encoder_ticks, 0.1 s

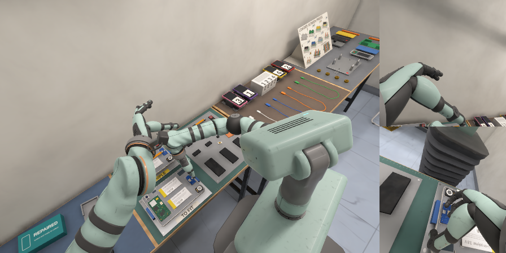R joints 72 29 -65 74 138 -123 -45, 448 -88 54, 8 -30 -95, -86 47 -22, 36, tips 13 6 94, 13 73 95, 5 37 62. L joints 91 75 -31 127 -116 58 -86, 392 46 563, 7 -93 -37, -97 2 -24, 81, tips 13 10 103, 18 -89 104, 3 -89 105. Torso joints 264. Base. Camera 58 286 942, 48 -49 -73, -76 -64 -7
2863,2374,1312,2887,3615,644,1538,36,13,6,94,13,73,95,5,37,62,3086,2901,1695,3488,734,2706,1069,81,13,10,103,18,-89,104,3,-89,105,264,0,0,2048

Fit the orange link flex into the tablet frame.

2823,2430,1361,2954,3537,718,1547,36,13,6,94,13,72,95,5,36,62,3086,2901,1694,3488,733,2707,1069,81,13,10,103,18,-89,104,3,-89,105,264,0,0,2048
